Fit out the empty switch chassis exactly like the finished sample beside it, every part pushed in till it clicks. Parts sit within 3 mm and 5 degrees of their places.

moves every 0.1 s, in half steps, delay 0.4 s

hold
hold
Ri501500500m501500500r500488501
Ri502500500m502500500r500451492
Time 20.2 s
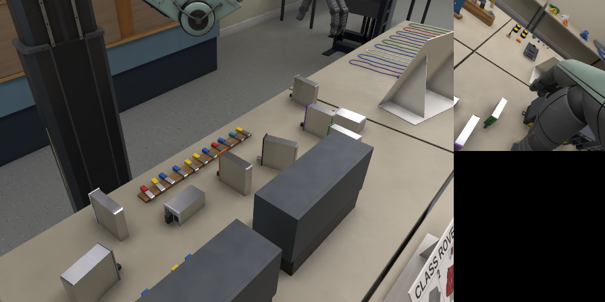C537 R566585517500600500569500428115t519487648i527625649m505626650r484626645e478583521

Ri503500500m502500500r502430465
Rm502500500r503442438
Rr503474446
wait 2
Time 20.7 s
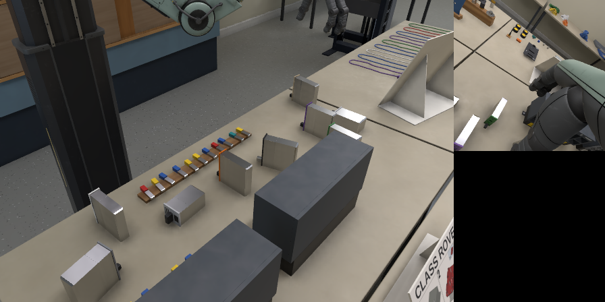C537 R566585517500600500569500428115t519487648i529625649m507626650r483590642e478583521

R497502497500502500500i500499500r500500498
R477520481500514494500t500504501i500494501m500496500
R457538464499526487500t500507501i500491501m500493500
R449546454500530485500t500509501i500489500m500490500
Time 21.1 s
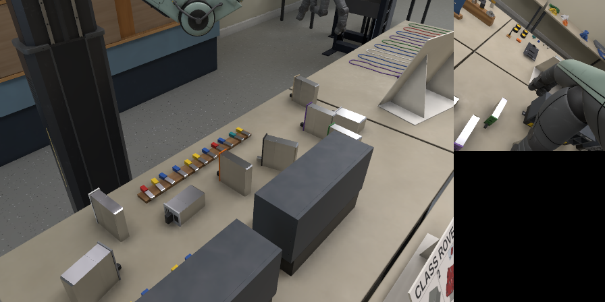C537 R566585517500600500569500428115t519487647i530625649m508626650r486548581e478583521

R449546454500532485500t500510500i500490500m500490500
R447548455501532487500t500510500i500490500m500489500
R448548457499532487500t500511500i500490500m500489500
R450548456499534487500t500511500i500489500m500489500
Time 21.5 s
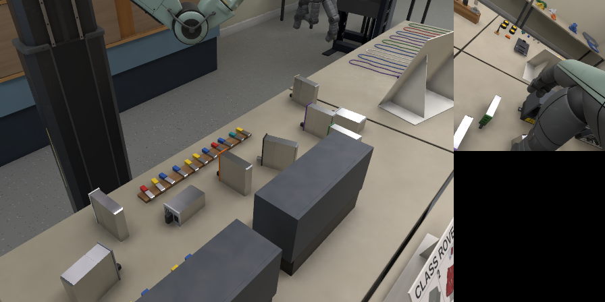C537 R561591512506600500559496419107t520493649i530617650m508620650r486548580e473589520

R450546458499534487500t500511500i500490500m500490500
R448546457499532487500t500511500i500495500m500490500
R448548457498532486500t500509500i500495500m500495500
R450548456498532486500t500503500m500495500
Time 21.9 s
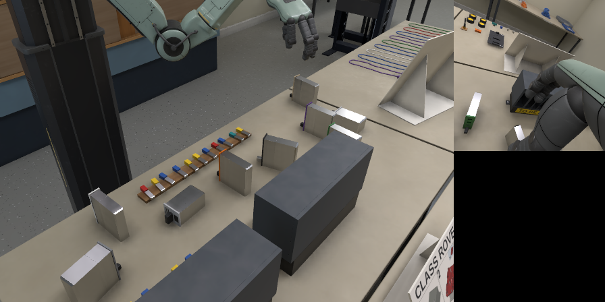C537 R550601502517598497537491408079t520506649i530603650m508606650r486548580e460600516

R452548457499532487500t500502500m500496500
R450548458499532487500t500505499i500496499m500496499r500500499
R450546458499532487500t499500500i500499500m500499500r500501500
R450546458501532487500t500502500i500499500m500499500
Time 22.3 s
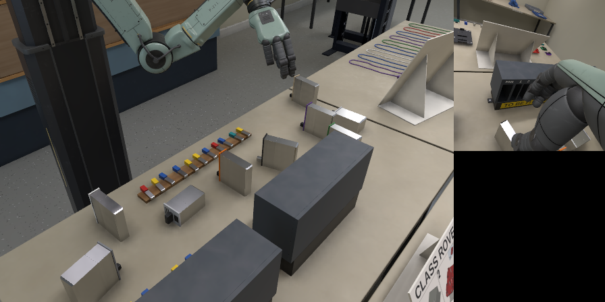C537 R539611492527596492512488401057t520518649i530594650m508596650r486548580e447608512

R450546458500532485500t500499500i500501500m500501500
R450548458498532486500
R450548458499532487500t500499500r500499500
R450548458499532487500
